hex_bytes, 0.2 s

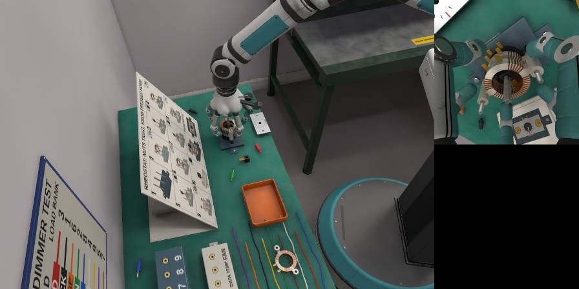R -21 818 731, 0 100 0, -98 0 -21, 80, tips 0 -48 147, 45 -15 147, 28 39 147, -29 39 147, -45 -15 146. Camera 884, -6 78 62, 100 7 0

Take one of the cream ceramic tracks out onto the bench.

8008008008008008008388008288007E18168007EB7E180081C7E680180F802800
